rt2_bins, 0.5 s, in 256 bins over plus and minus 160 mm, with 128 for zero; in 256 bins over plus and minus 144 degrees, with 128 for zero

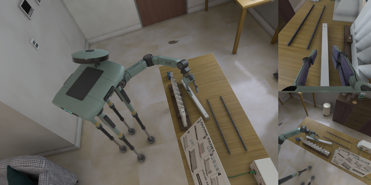R 402 -608 903, -48 -52 -71, -73 68 0, 47. Base. Camera -398 -902 2170, 41 46 -79, 46 -85 -26

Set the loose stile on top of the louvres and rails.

0 128 128 117 128 128 128 155 128 128 128
